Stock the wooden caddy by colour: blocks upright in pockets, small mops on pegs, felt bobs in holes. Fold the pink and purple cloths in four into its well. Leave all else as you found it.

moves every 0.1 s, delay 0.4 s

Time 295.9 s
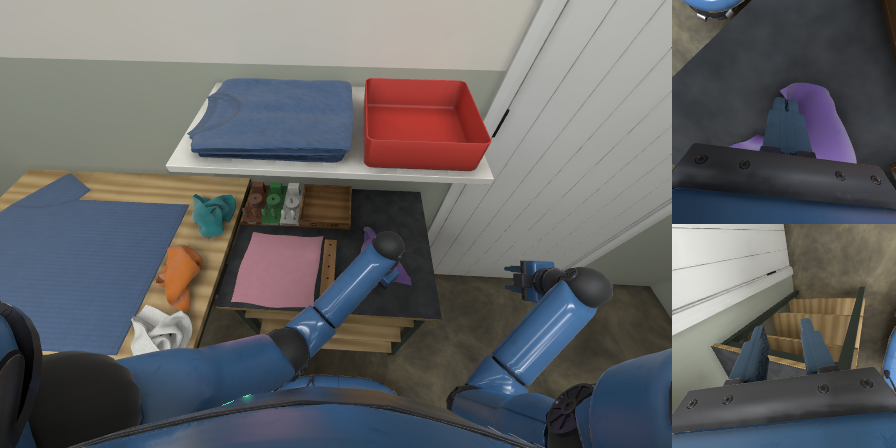C554 R619672331502588547497547412039e564651252 L528694335497600504434495575002e474643275 E503554

R469504504495500501500 L492493497503513501500
R469503503495500500500 L490495498503514501500
R469503503496500500500 L489497499504514501500
R468504503496500501496 L490497500504514501500
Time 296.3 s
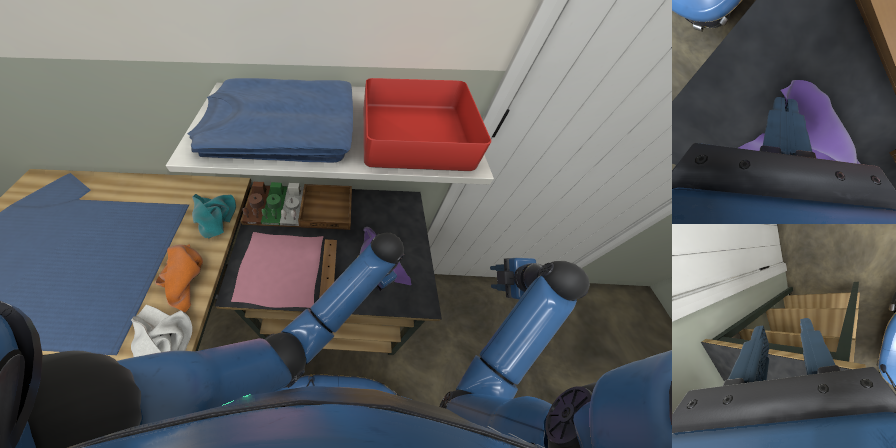C554 R609673332502590543497543410039e561652250 L526691333495600507443492582002e473644273 E503554

R469504503496500501500 L490497500504515501500
R469504504495500501500 L490497500504515501500
R469505504495500501500 L489498500504514502500
R469507504494501501500 L490498500504514502500
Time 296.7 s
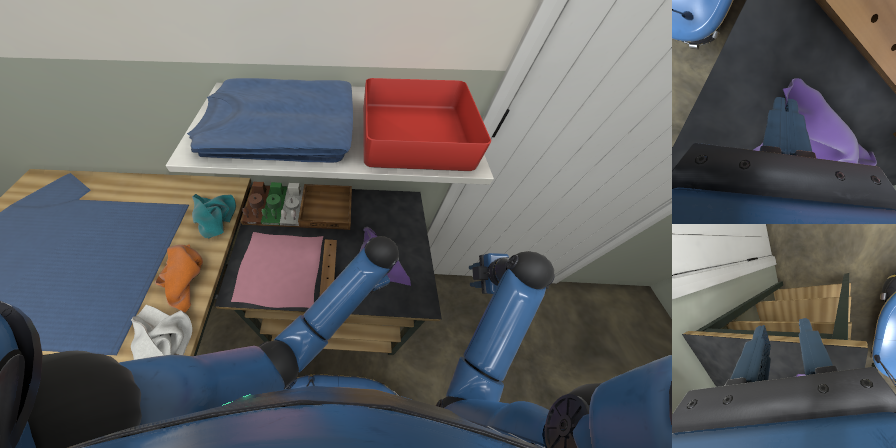C554 R595675333502593537496537407036e558652248 L522689333496599513461487591002e469647269 E503554

R470509503493504501500 L491498500503514501500
R470509503493505501500 L492498500503512500500
R470510503493505501500 L494499500503509500500
R471511502492505502500 L496499499502507501500
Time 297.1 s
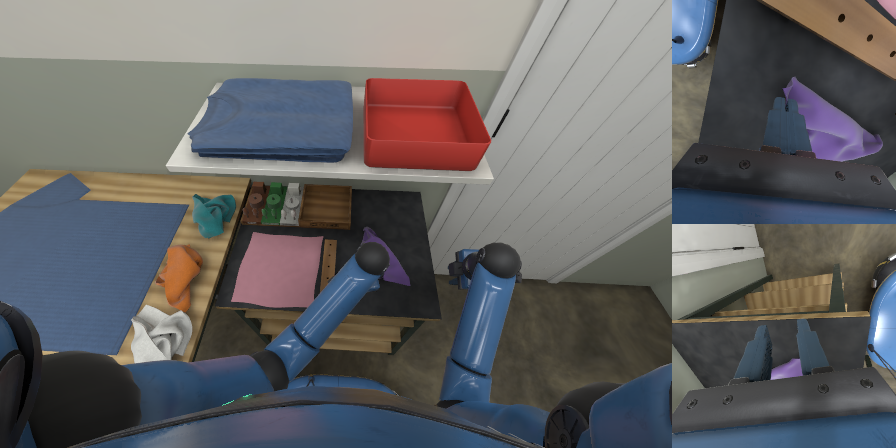C554 R580677335502596529495529404032e556652248 L517687333498598520485480597002e464649264 E503554

R474509503493505502500
R476508503494504501500
R481507502495503501500 L500500500
R487504501496502501500
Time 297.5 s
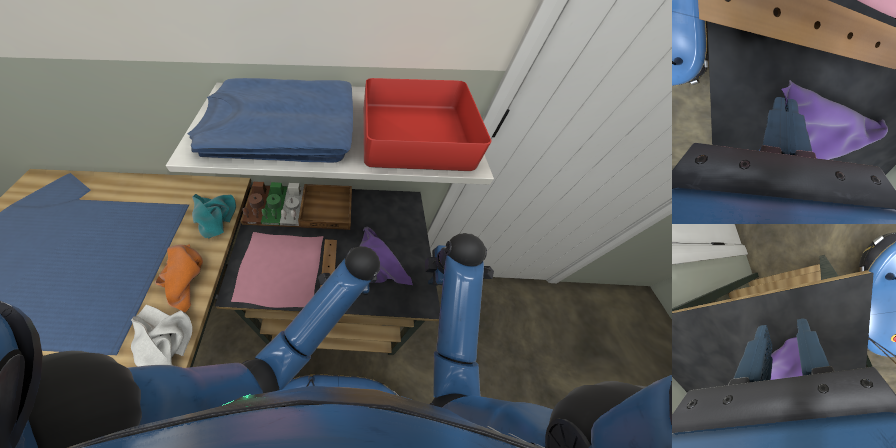C554 R568681336503598519489519402032e556652251 L514687332501597524500476597002e461650262 E503554

R493502500
hold
hold
R501499500500501500500
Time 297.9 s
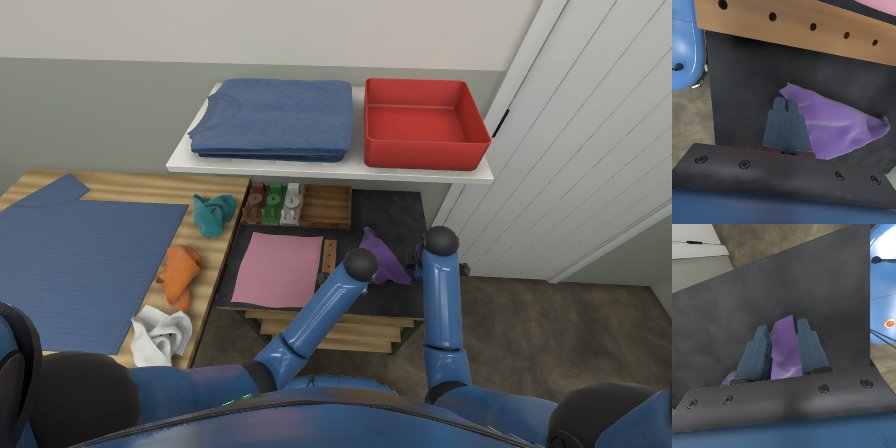C554 R557685337502600509482509402032e555651256 L513687332500597525504475597002e460650261 E503554

hold
hold
R499504500500499500500
R497508501
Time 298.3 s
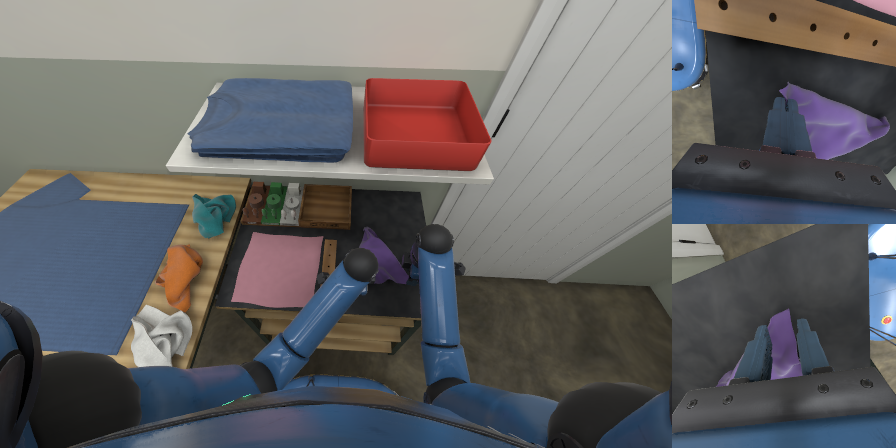C554 R556686337502600508482508402032e555651256 L513687332500597525504475597002e460650261 E503554

R496510501499499500500
R496512500499498501500
R495512501
R495512500499499500500
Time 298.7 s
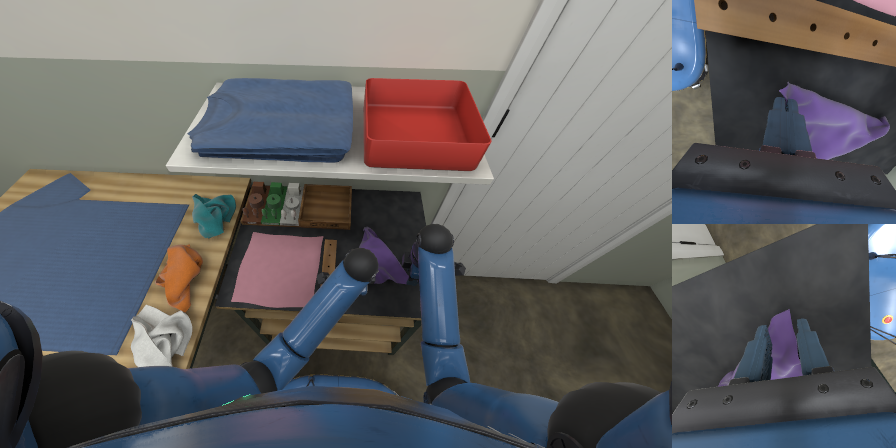C554 R556687337502600507482508402032e555651256 L513687332500597525503475597002e460650261 E503554

R496511500499498500500
R497509501
R498505501
R499503500
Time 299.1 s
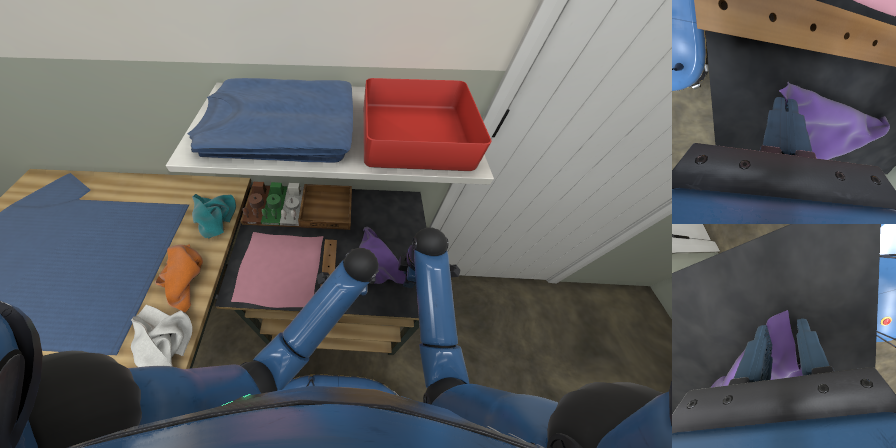C554 R554691337501600506483506402032e555651256 L513687332500597525503475597002e460650261 E503554

R500502500
R500502500
R500502500
R500503499
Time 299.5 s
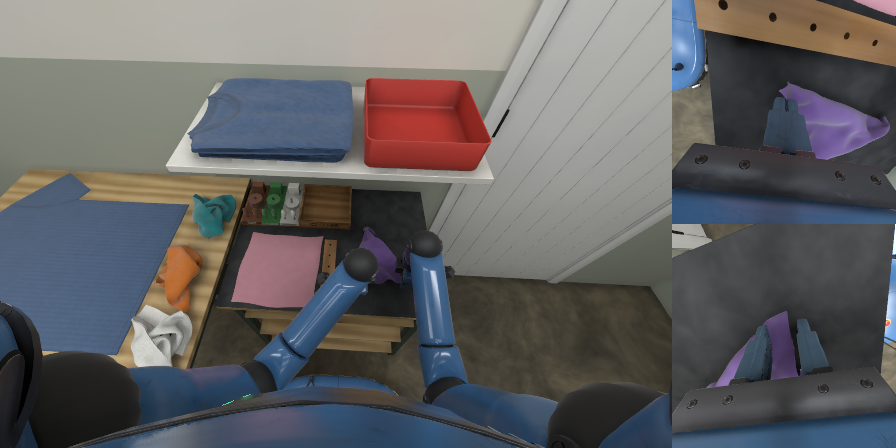C554 R553695338501600505485506401032e555651256 L513687332500597525503475597002e460650261 E503554

hold
hold
R501501500500500500495
hold
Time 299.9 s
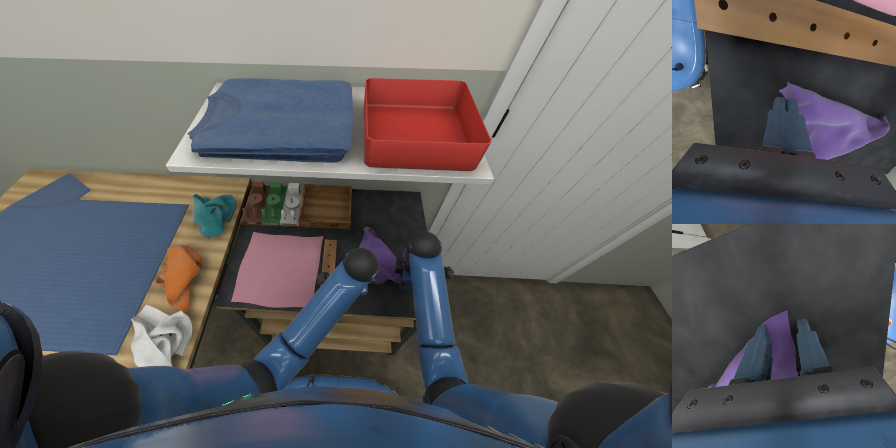C554 R552696338501600506485506401032e555651256 L513687332500597525503475597002e460650261 E503554

hold
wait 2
R500501501
R500501501500500500496
R501501502
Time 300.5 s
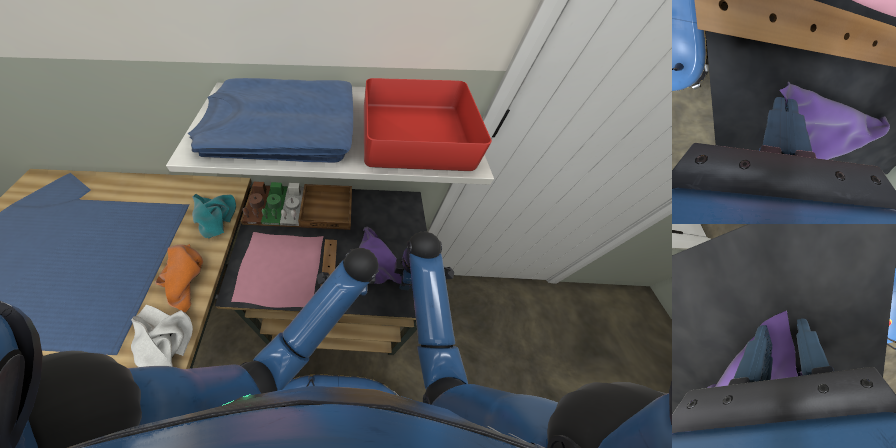C554 R553696338501600505485506401027e555651256 L513687332501597525503475597002e460650261 E503554

R501501503500500500495
R501501503
R500501503500500500496
R501501503
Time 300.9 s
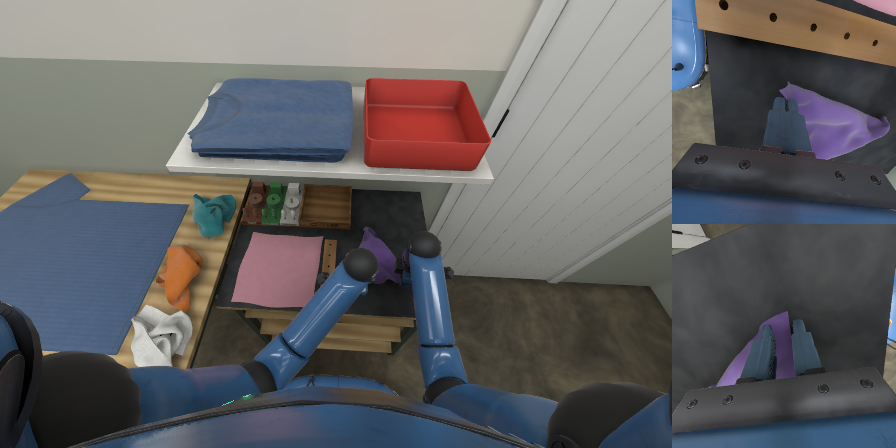C554 R553696338501600505483505402023e554651256 L514686333501597525505475597002e459650263 E503554

R501501503
hold
R500501502
hold
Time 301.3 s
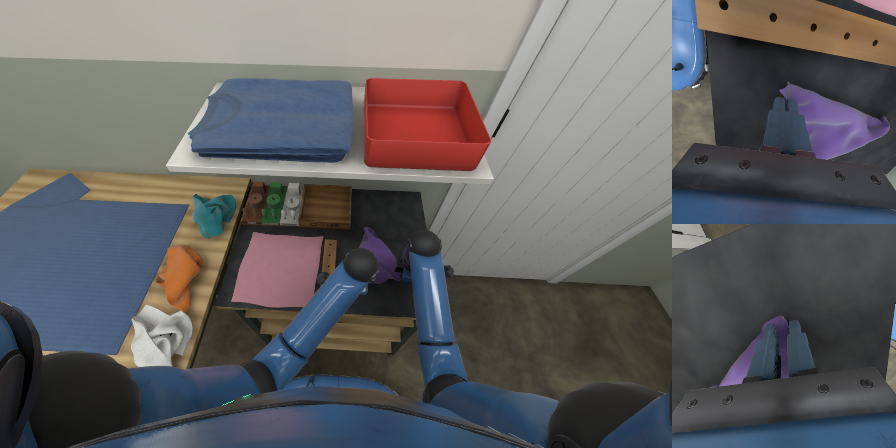C554 R553696339501600505483505402015e554651257 L514686333501597525505475597002e460650263 E503554

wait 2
R500501502500500500495
R500501503500500500493
R500501503501500500493
R501501503
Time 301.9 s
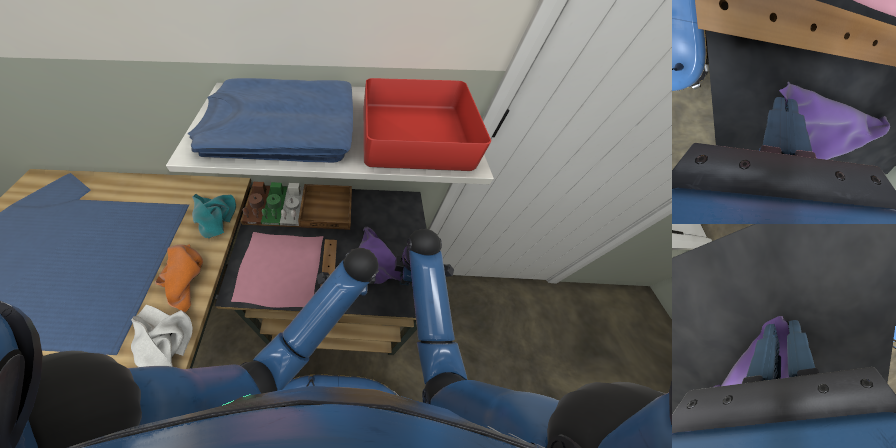C554 R553696339501600505483505402015e554651258 L514686333501597525505475597002e459650263 E503554

R501501503500500500495
R500501503
L500500501
hold
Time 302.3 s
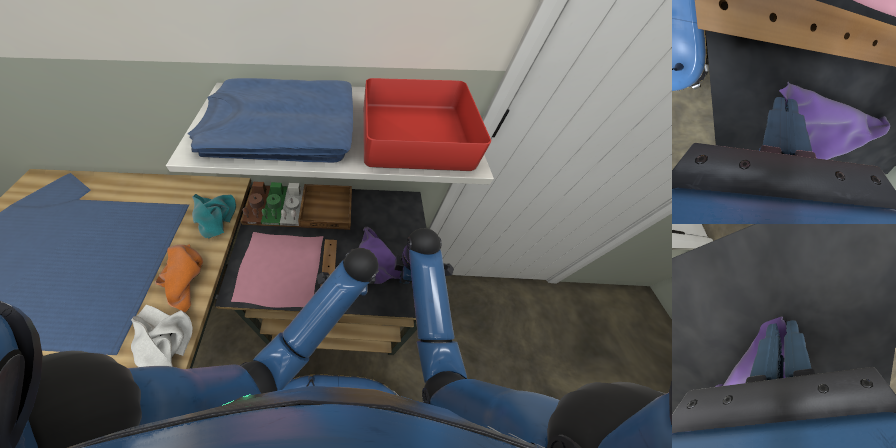C554 R554696340501600505483506402009e554650258 L514686333501597525505475597002e459650263 E503554

hold
hold
R499500501 L500500501
R499498501 L500499502
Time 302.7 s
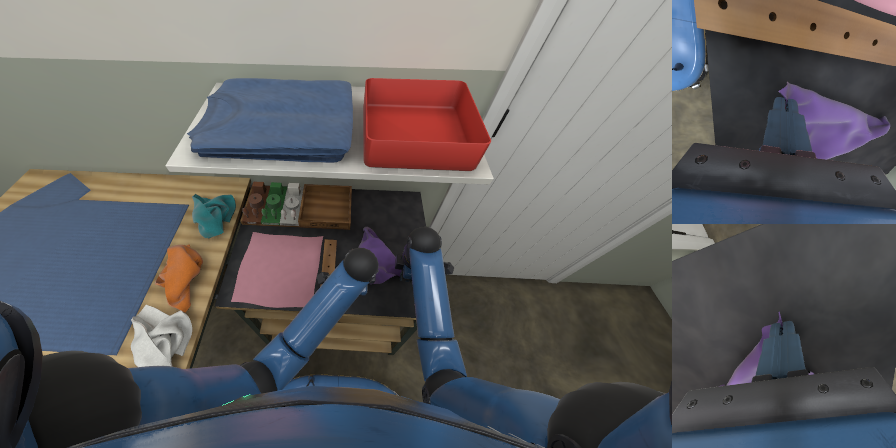C554 R553696341501600505485505401002e554651259 L513687332500597525503475597002e460650261 E503554

R499497500 L500499502
R500496500 L500499502
R500496500 L500499502
R500495500 L501498502
R502493500502499500500 L501497504501501499500
